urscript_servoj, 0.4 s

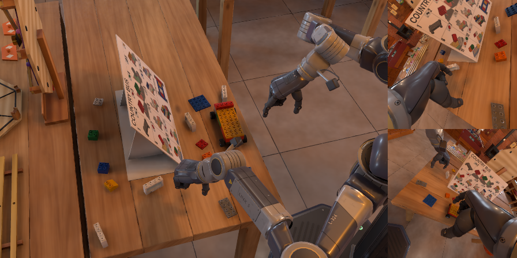R joints 26 82 -62 127 67 -99 60, 352 -18 221, -2 4 -100, 85 52 0, 55, tips 15 0 124, 15 95 125, 6 44 74, -10 40 66, -21 39 60. L joints 65 90 -95 103 68 -53 36, 524 255 112, 0 1 -100, -98 18 0, 48, tips 15 -3 124, 15 -90 125, 6 -43 74, -10 -40 66, -21 -39 59. Torso joints 485. Base. Camera 267 839 1129, 25 -59 -77, -92 -39 0
servoj([0.4542, 1.4303, -1.0771, 2.2199, 1.1676, -1.7227, 1.0483]) # right
rq_move(110) # right
set_thumb([0.015, 0.000, 0.124]) # right
set_index([0.015, 0.095, 0.125]) # right
set_middle([0.006, 0.044, 0.074]) # right
set_ring([-0.010, 0.040, 0.066]) # right
set_little([-0.021, 0.039, 0.060]) # right
servoj([1.1413, 1.5634, -1.6612, 1.8008, 1.1785, -0.9254, 0.6204]) # left
rq_move(127) # left
set_thumb([0.015, -0.003, 0.124]) # left
set_index([0.015, -0.090, 0.125]) # left
set_middle([0.006, -0.043, 0.074]) # left
set_ring([-0.010, -0.040, 0.066]) # left
set_little([-0.021, -0.039, 0.059]) # left
set_torso([0.485])
set_base([0.000, 0.000, 0.0000])

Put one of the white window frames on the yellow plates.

servoj([0.4511, 1.4318, -1.0777, 2.2197, 1.1673, -1.7240, 1.0505]) # right
set_middle([0.006, 0.043, 0.073]) # right
set_little([-0.021, 0.039, 0.059]) # right
servoj([1.1438, 1.5632, -1.6612, 1.8012, 1.1792, -0.9243, 0.6186]) # left
rq_move(125) # left
set_middle([0.006, -0.043, 0.073]) # left
set_ring([-0.010, -0.040, 0.065]) # left
set_little([-0.020, -0.039, 0.059]) # left
set_base([-0.020, 0.060, -0.0634])
